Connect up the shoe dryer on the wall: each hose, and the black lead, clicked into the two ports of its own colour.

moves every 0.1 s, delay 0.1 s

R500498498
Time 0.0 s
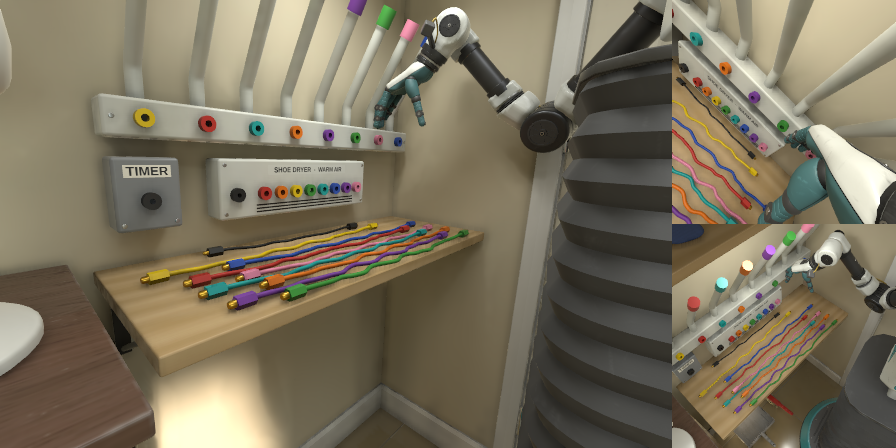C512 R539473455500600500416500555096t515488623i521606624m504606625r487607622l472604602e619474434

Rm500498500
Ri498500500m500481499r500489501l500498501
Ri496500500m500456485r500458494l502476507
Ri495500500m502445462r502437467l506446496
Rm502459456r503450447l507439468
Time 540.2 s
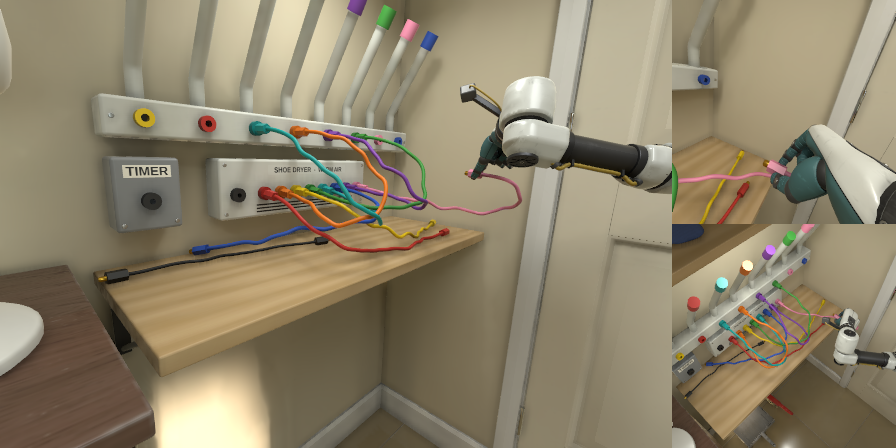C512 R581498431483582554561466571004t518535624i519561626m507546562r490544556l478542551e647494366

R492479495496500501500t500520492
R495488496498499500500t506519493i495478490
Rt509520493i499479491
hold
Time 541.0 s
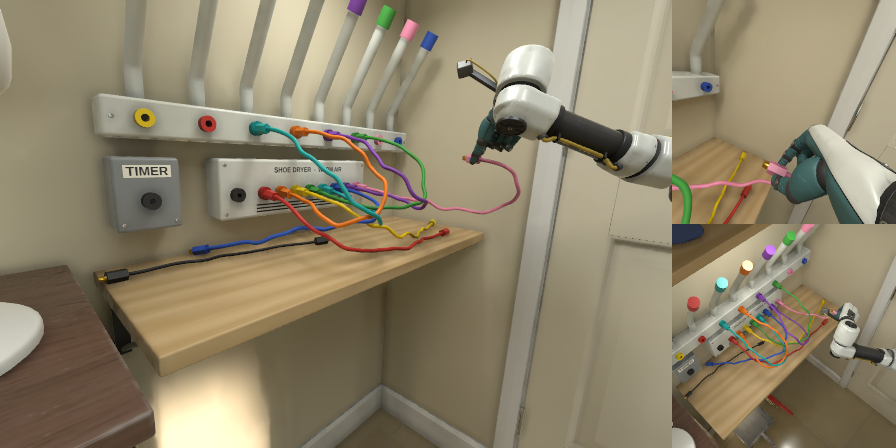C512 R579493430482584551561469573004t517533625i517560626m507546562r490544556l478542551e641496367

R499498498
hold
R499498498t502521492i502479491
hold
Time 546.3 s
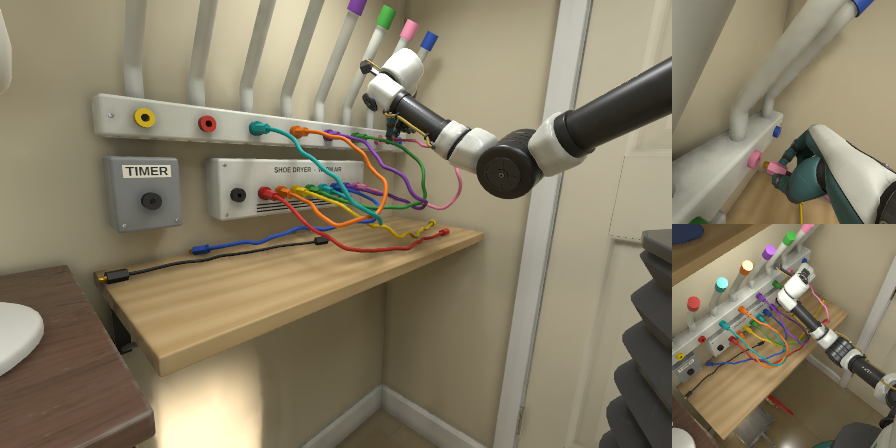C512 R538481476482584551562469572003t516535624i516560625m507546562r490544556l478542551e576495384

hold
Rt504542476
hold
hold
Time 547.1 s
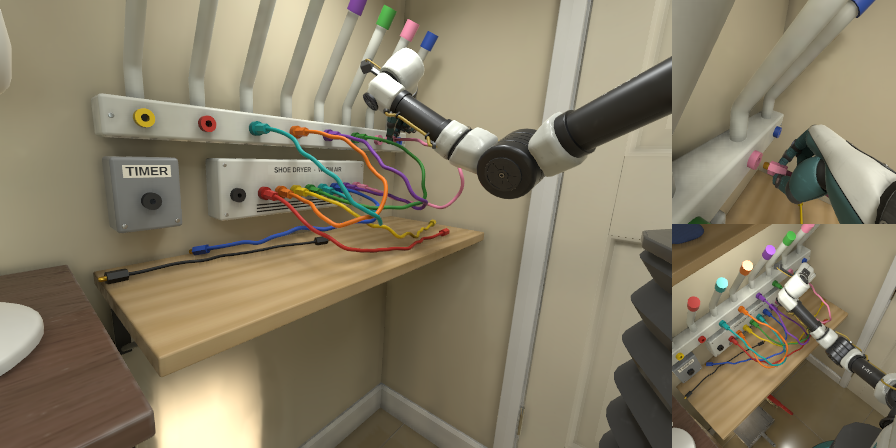C512 R539481476482584551561469573003t513535624i516560625m507546562r490544556l478542551e577495384

hold
hold
hold
hold
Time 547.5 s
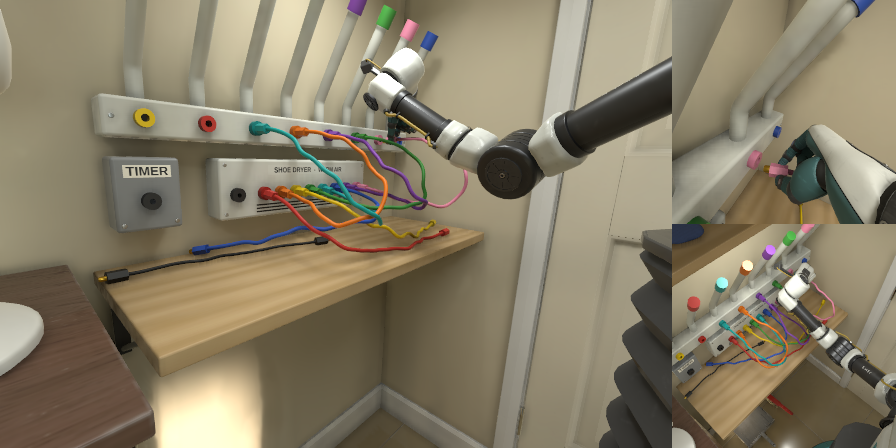C512 R539481476482584551561469573002t509536623i516560625m507546562r490544556l478542551e577495384

hold
hold
Rt515539479
hold
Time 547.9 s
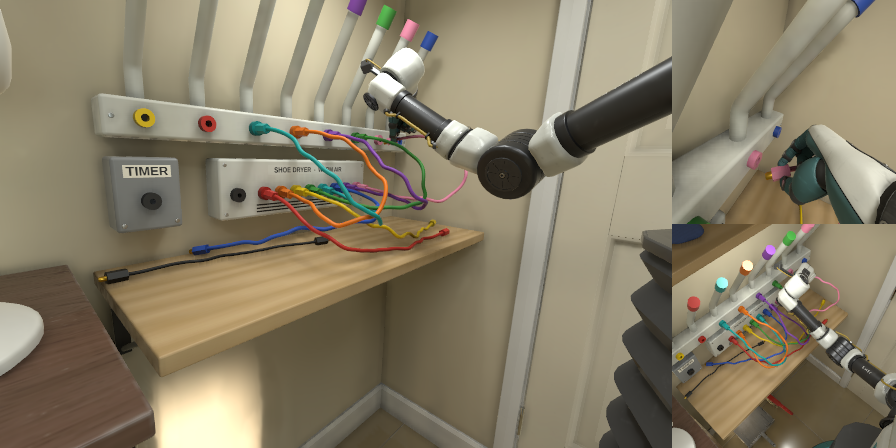C512 R539481476482584551561469573000t503537622i517558624m507546562r490544556l478542551e577495384

Rt520539479
hold
Rt520536482i506466480
Rt520538480i507464479
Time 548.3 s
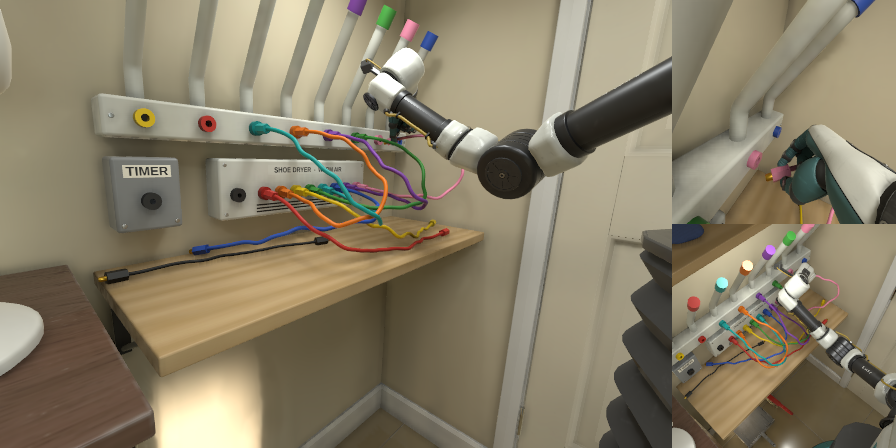C512 R539481476482584551561469573000t503537622i517558624m507546562r490544556l478542551e576495384

Rt521540478i507463477
hold
Rt521540477
hold
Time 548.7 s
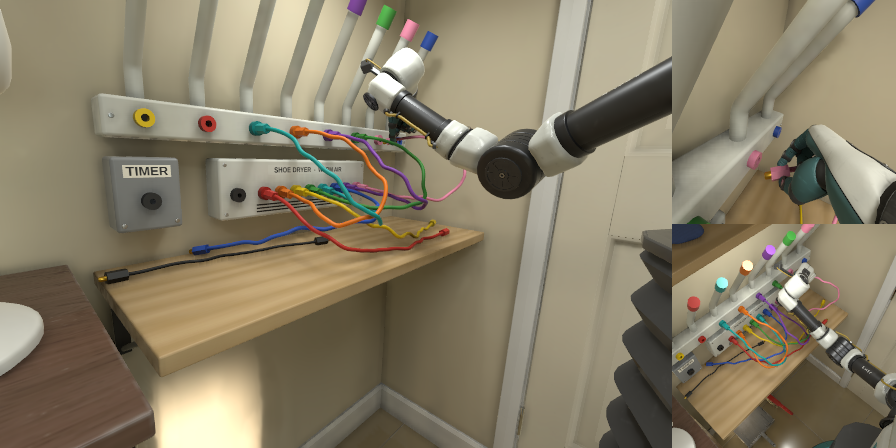C512 R539481476482584551561469573001t508535623i517558625m507546562r490544556l478542551e576495384

hold
Rt516536482i506469483
Rt511528488i504474489m500500499r500500498l500501499
Rt503521492i503482493
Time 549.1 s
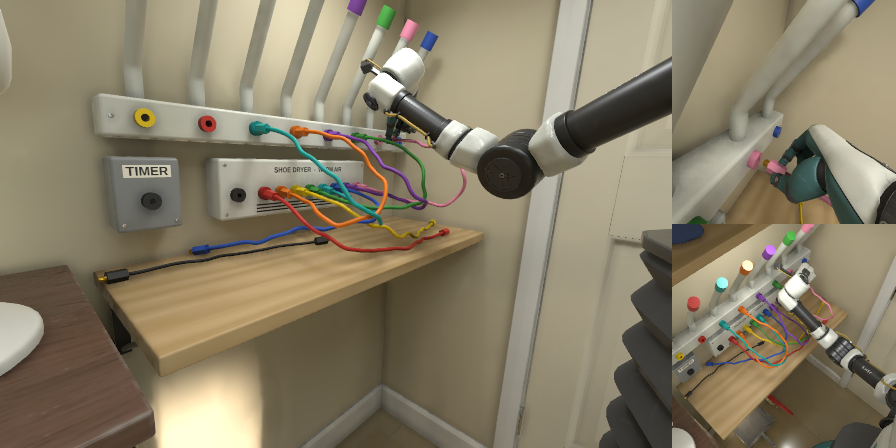C512 R539481476482584551561469573002t525535624i516560625m507546562r490544555l478542550e577495384

Rt495520493r500500499
Rt492521492i504478491m500500501r500500501
Rt493526489i505474488l501499501
Rt495531486i506470485
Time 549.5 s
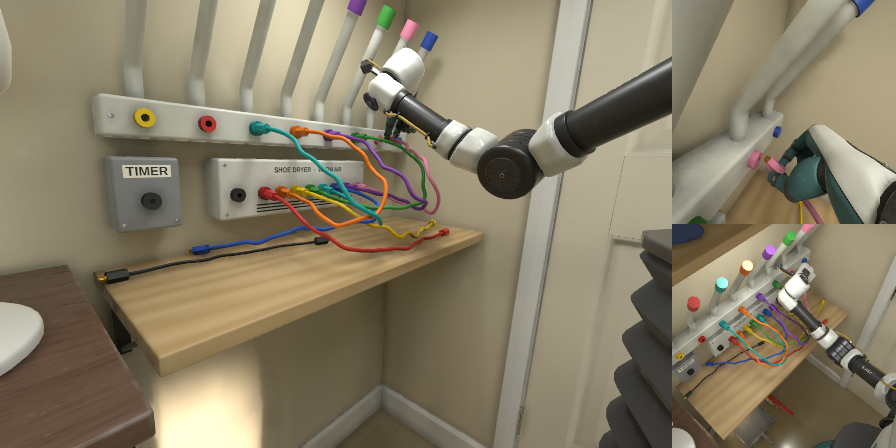C512 R539481476482584551561469573003t521535624i516560625m507546562r490544555l478542550e577495384

Rt497534483i507466482
Rt498538480i508463478
Rt499541477i509460475
hold
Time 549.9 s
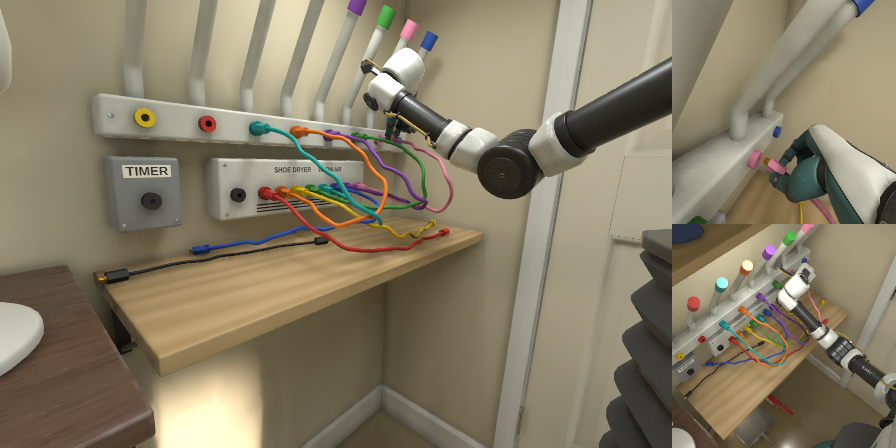C512 R539481476482584551561469573003t519535624i516560625m507546562r490544556l478542551e577495384

Ri509459475
Rt499540477i509459474
hold
hold
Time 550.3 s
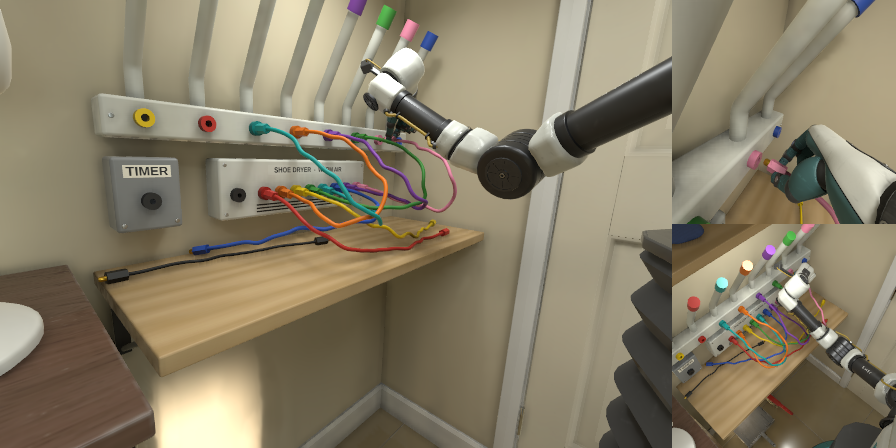C512 R539481476482584551561469573002t515536624i515561625m507546562r490544556l478542551e577495384

hold
Rt503538478i509457473
hold
hold
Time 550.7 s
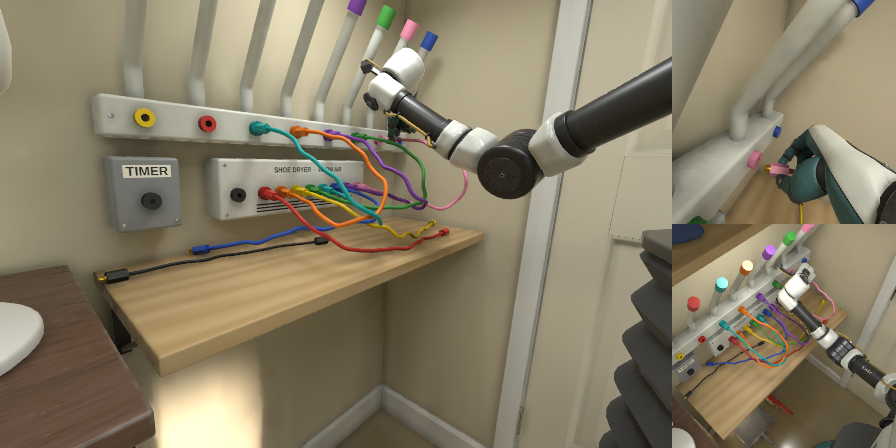C512 R539481476482584551561469573001t507538623i516561625m507546562r490544556l478542551e577495384

Rt512537480
hold
Rt520534482i507461475
Rt521537481i506465477
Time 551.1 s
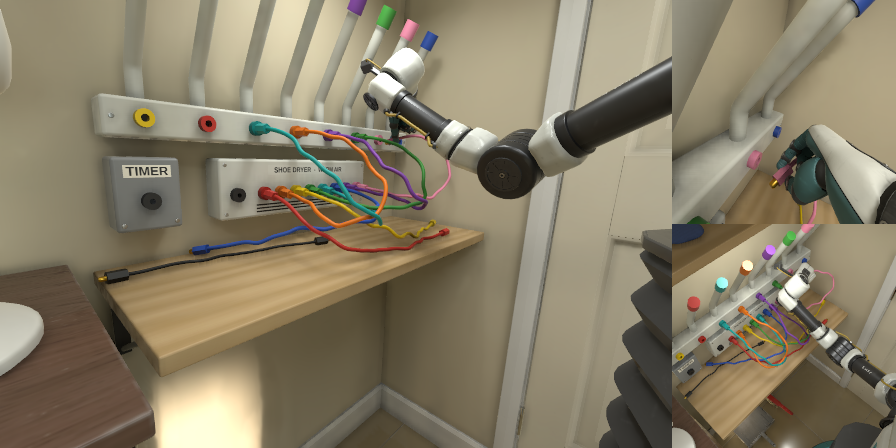C512 R539481476482584551561469573000t494550615i520537615m507546562r490544556l478542551e576495384

Rt524526487i503486490
Rt509508498i498509510
Rt509507499
Rt506480511i494526517m499496512r500497510l501497509
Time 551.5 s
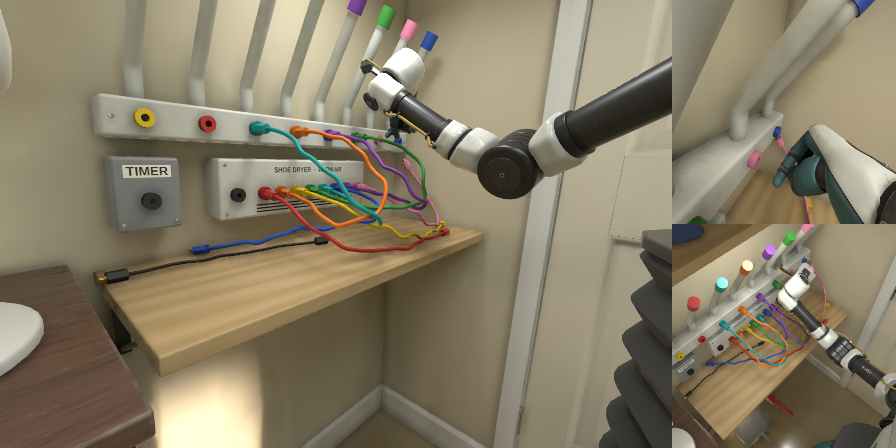C512 R539481476482584551561469573000t510559614i522528611m507548563r490544556l478542551e577495384

Rt505482510
Ri496520511m500497510
hold
Rt506496502i498509504m500500501
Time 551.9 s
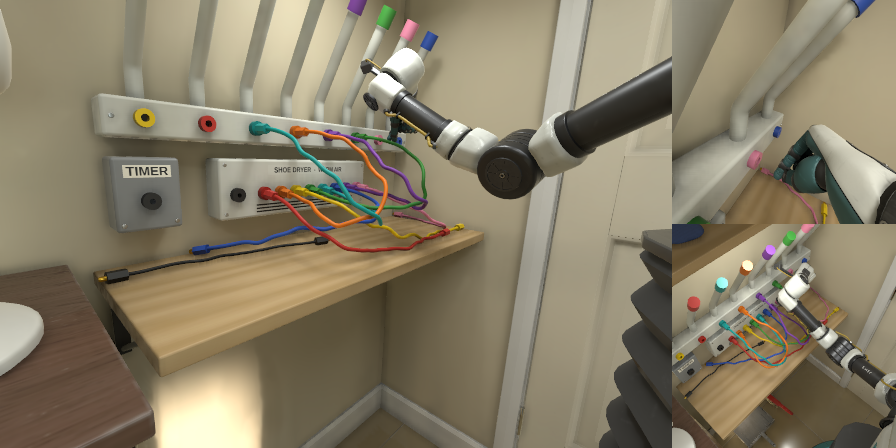C512 R539481476482584551561469573000t508551621i519540620m506543574r490541565l479539559e577495384

R502498498t505495502i499510504m500500499r500500499l500501499
R508498497500501501500t506490503i499513505m500500499
R516500496499503502500t506483504i498520506m500500501r500499500
R530504495498506505500t505478503i498525505r500500501l500500501
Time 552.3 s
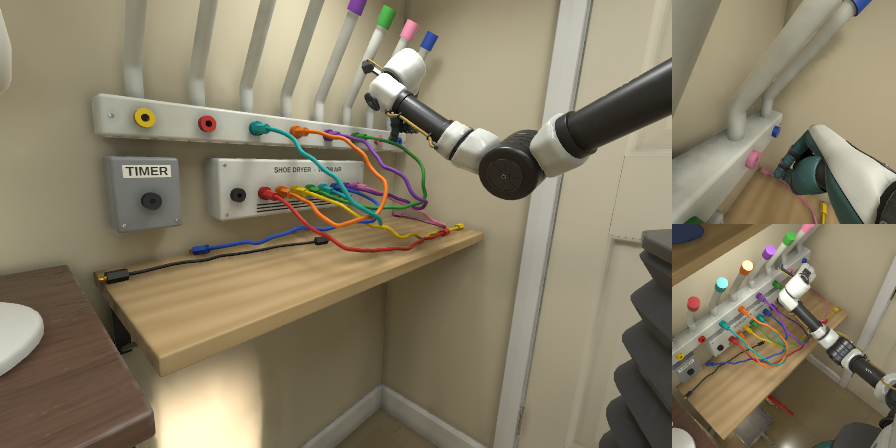C512 R542481476482584551563471572000t508544622i518548623m506543574r490540565l479540559e579496385

R543510495496508507500t505480503i499522504
R552517499495510510500t503489501i499511501
R554525505494512511500
R551532510493513512500t501499500
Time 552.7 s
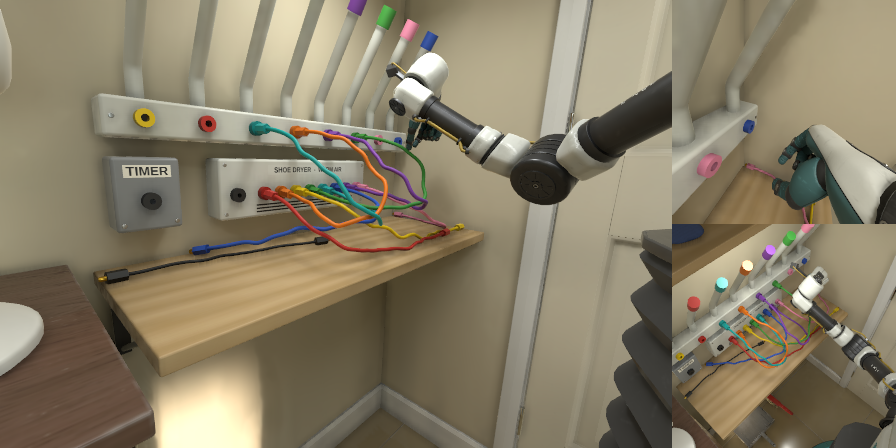C512 R558488475478584549574482565011t513528624i517565626m506544575r490541566l479539560e601496390

R547537512493513511500
R540543512494511510500i499500500
R534548511495510509500t501500501
R524554509496508507500
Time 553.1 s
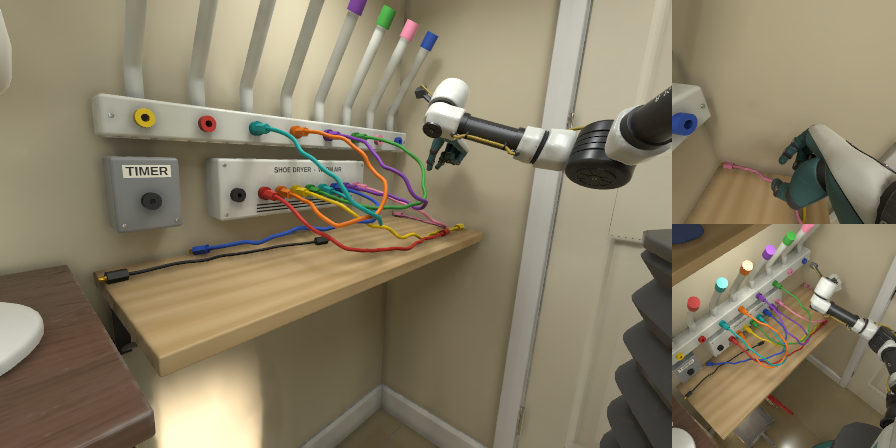C512 R575506481473585546585498553012t514528624i516565626m506544575r490541566l479539560e623488393

R517556507496506506500i499500499
R509557505497504504500
R506551504498503503500
R503539502
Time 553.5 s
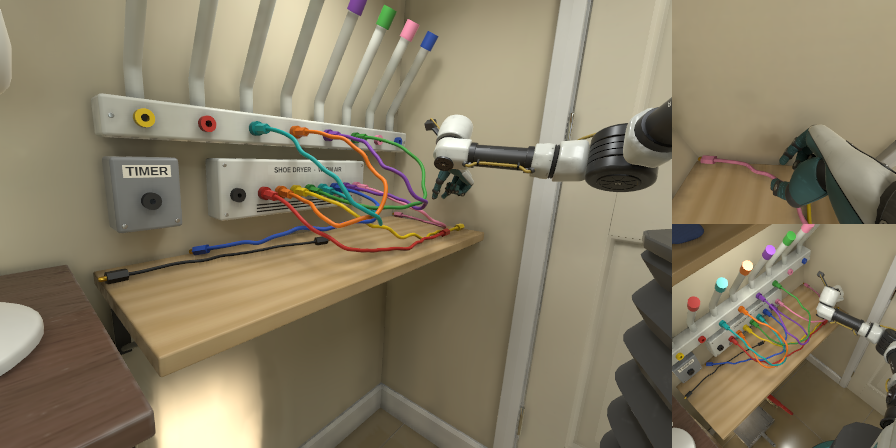C512 R578525483471585545587504549011t515528625i515565625m506544575r490541566l479539560e624494389

R503524501500501501500
R502511500
hold
hold
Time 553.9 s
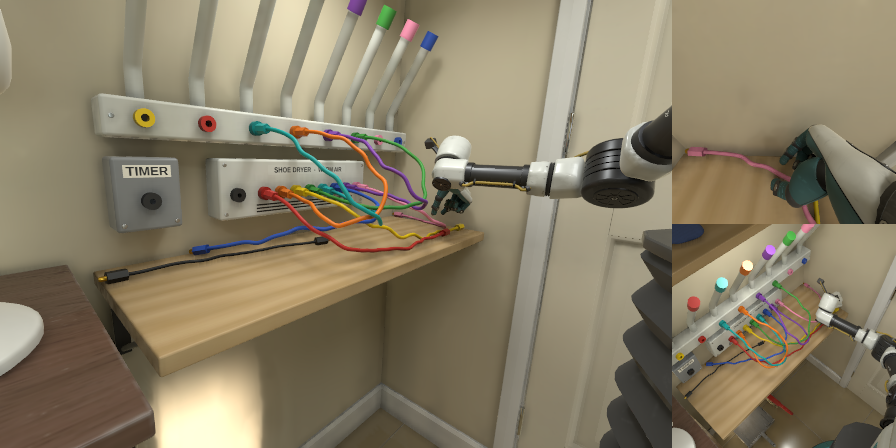C512 R579532483471585545588505548011t515528625i515565625m506544575r490541566l479539560e623498387

hold
R503508499500501500500
R505517499
R506521499500502500500
R505517500
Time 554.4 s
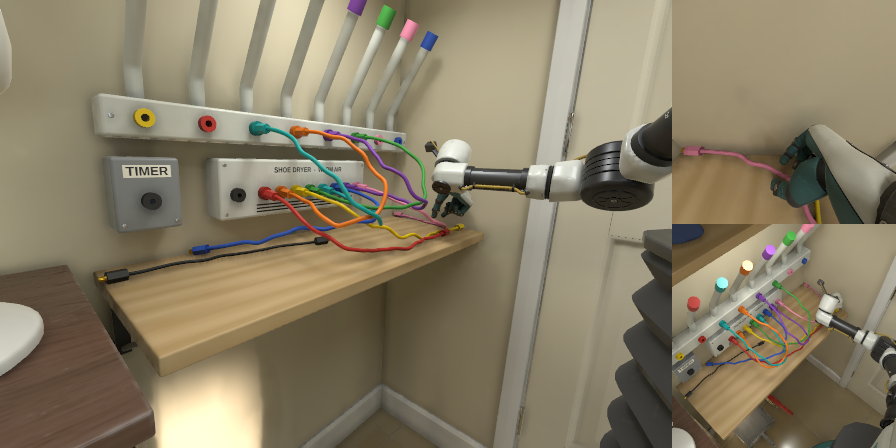C512 R580537483471585545588505547011t515528625i515565625m506544575r490541566l479539560e622501386

R503510499
R502506499
hold
hold
